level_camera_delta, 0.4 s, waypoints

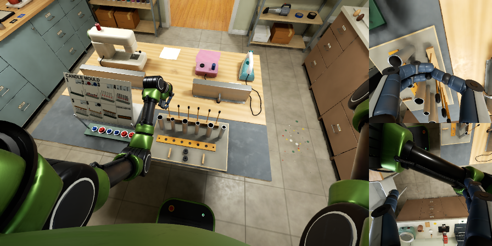R 372 182 65, 0 100 0, 18 0 98, 126, tips 0 -75 146, 12 74 147, -12 74 147. L -102 744 574, -1 100 -1, 55 2 84, 0, tips 0 9 128, 12 -3 127, -12 -12 131. Base. Head 10 59. Camera 1769, 0 86 52, 100 0 0

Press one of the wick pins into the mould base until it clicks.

R500500500500500500500 L500488500500500500500t500492495i500501499m500510496 B500500500 E500500
